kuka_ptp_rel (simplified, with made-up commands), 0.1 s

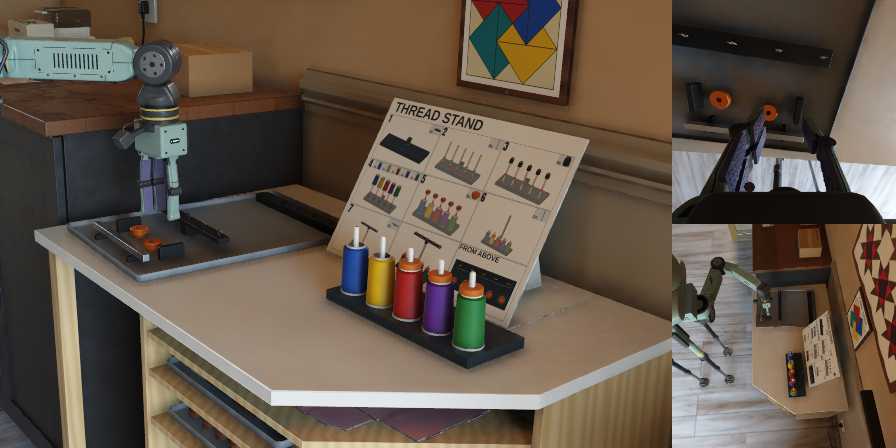R joints -77 92 89 125 87 90 133, 610 100 91, 0 0 -100, -1 -100 0, 48. Torso joints 603. Base. Camera -231 -1182 538, 67 68 -30, 72 -69 2

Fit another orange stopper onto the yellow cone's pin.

PTP_REL {A1 -1.07, A2 -0.69, A3 1.40, A4 -0.19, A5 1.35, A6 -0.79, A7 1.25}
